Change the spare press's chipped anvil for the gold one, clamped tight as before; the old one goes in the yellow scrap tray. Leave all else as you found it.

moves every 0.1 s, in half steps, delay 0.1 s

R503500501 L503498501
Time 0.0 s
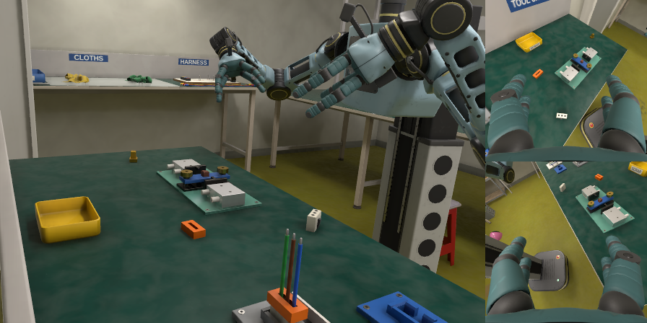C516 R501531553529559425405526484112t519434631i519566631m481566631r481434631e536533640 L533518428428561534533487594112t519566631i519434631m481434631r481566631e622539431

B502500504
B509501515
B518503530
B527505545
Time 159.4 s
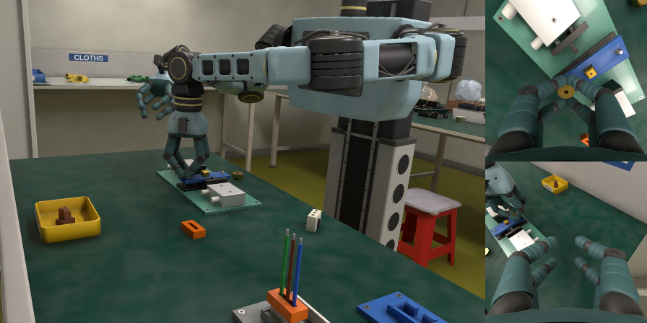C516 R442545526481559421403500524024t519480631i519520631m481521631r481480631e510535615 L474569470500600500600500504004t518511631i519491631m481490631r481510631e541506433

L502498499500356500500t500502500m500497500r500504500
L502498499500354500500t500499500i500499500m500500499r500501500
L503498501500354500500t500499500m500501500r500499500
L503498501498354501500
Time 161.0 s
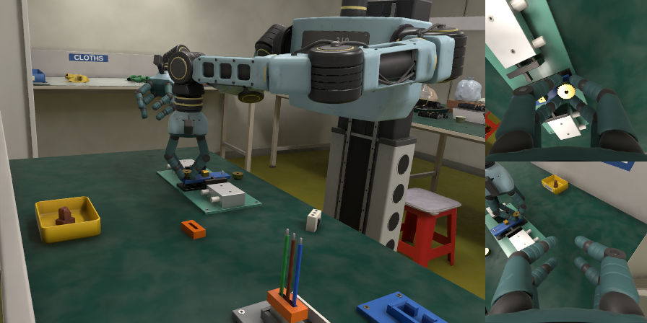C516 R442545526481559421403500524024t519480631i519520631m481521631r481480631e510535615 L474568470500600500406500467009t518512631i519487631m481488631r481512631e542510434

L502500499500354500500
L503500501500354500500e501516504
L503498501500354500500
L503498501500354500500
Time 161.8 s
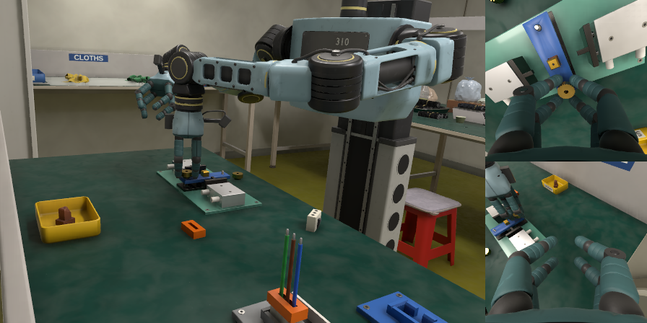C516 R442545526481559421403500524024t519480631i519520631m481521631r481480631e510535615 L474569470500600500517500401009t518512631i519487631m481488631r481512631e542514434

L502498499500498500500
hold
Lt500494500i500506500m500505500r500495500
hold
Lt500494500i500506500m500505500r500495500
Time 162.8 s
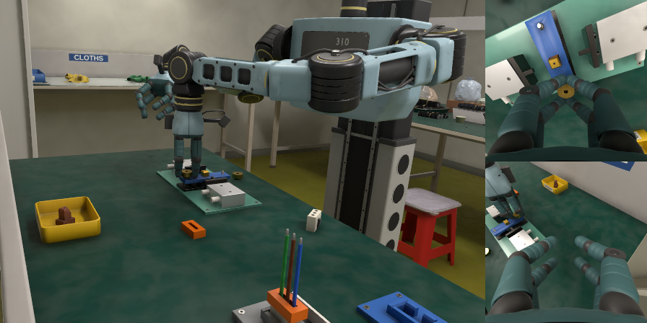C516 R442545526481559421403500524024t519480631i519520631m481521631r481480631e510535615 L474569470500600500517500401000t519505631i519494631m481494631r481505630e542514434

L503498501500526500500t500488494r500484492
L502498499500564500500
L502498499500604500500
L502498499501630502500
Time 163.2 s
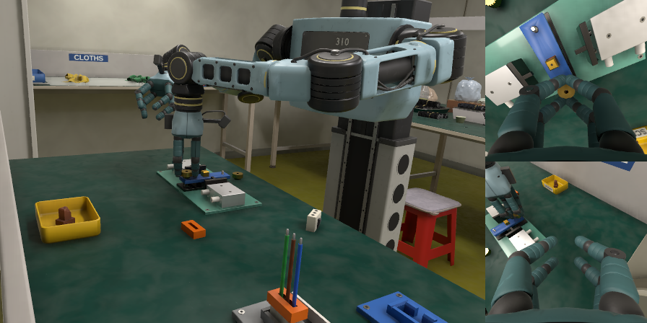C516 R442545526481559421403500524024t519480631i519520631m481521631r481480631e510535615 L474569470500600500495500400000t519505631i519494631m481494631r481505630e542513434

L503498501501642502500t500487493i500519489m500518490r500482490
L504498499501646502500t500485493i500521488m500520489r500480489
L502498499500646500500t500484492i500523486m500523487r500478487
L502498499500646500500
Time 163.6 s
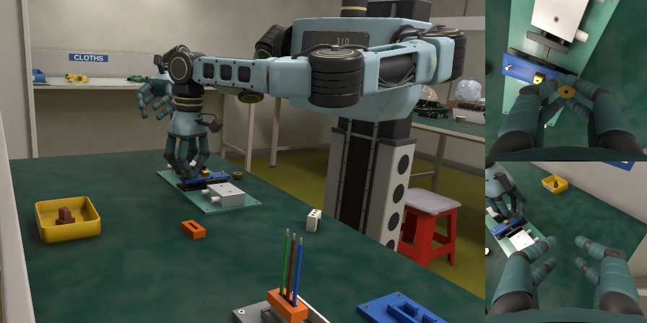C516 R442545526481559421403500524024t519480631i519520631m481521631r481480631e510535615 L474569470500600500417500445000t519505631i519494631m481495630r481505630e542511434

L502498499500646500500m500522487
L504498499501648502500
L502498499500648500500
L502498499500646500500
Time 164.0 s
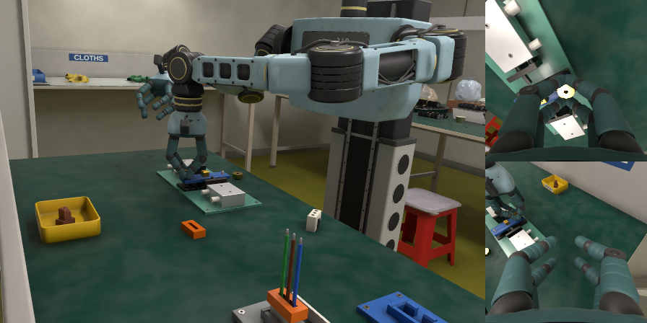C516 R442545526481559421403500524024t519480631i519520631m481521631r481480631e510535615 L474569470500600500402500517000t519505631i519494631m481495631r481505630e541509434

L502498499500646500500
L504498499501646502500
L502498499501646502500
L502498499500646500500
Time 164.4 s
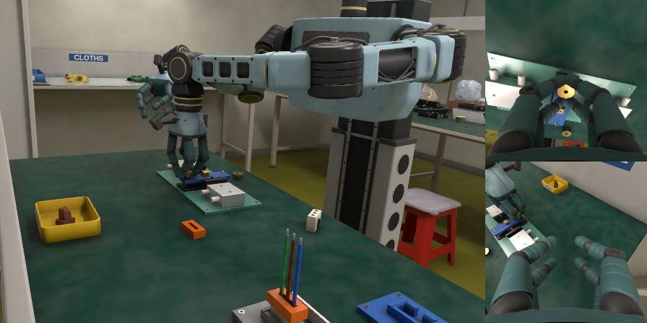C516 R442545526481559421403500524024t519480631i519520631m481521631r481480631e510535615 L474569470500600500449500586000t519505631i519494631m481495631r481505630e541508433

L502498499500648500500
L502498499500648500500
L502498499502646499500
L502498499502646499500
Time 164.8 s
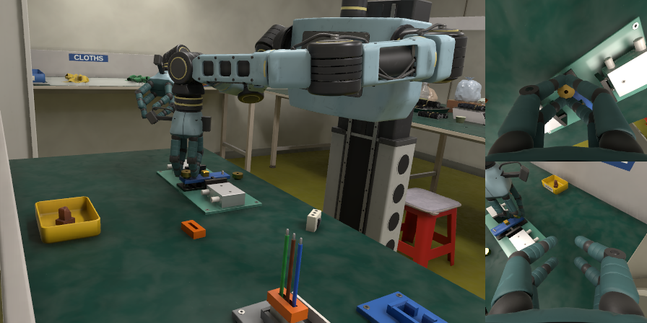C516 R442545526481559421403500524024t519480631i519520631m481521631r481480631e510535615 L474569470500600500542500591000t519503630i519496630m481497630r481504630e541507434

L503498501500646500500
L503496501500648500500
L502498499500648500500
L502498499500646500500r500478487
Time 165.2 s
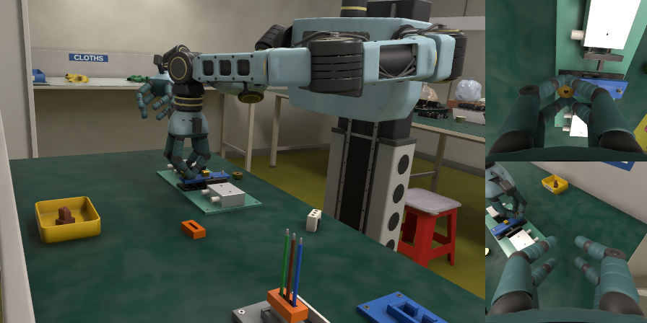C516 R442545526481559421403500524024t519480631i519520631m481521631r481480631e510535615 L474568470500600500593500537000t519503630i519494631m481497630r481505630e541506434

L504498501500638500500t499491496i500518491m500514493r500484492
L504498501500598500500t499489494i500520489m500514492r500482490
L504498501500554500500t499492496i500517491m500512493r500483491
Lm500513493
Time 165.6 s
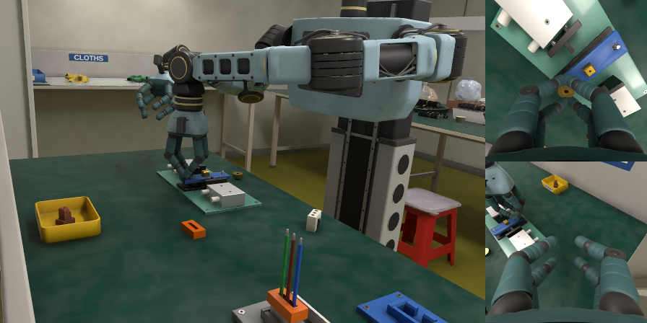C516 R442545526481559421403500524024t519480631i519520631m481521631r481480631e510535615 L474568470500600500593500464000t519502630i519493631m481497629r481506631e541506433

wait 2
Li500519490
Lt499493496i500517491m500512494r500484492
Lt499500499i500508496m500503498r500493496
Lt499508501i500497499m500493501r500504499
L502500499t500511501i500493499m500489501r500507499
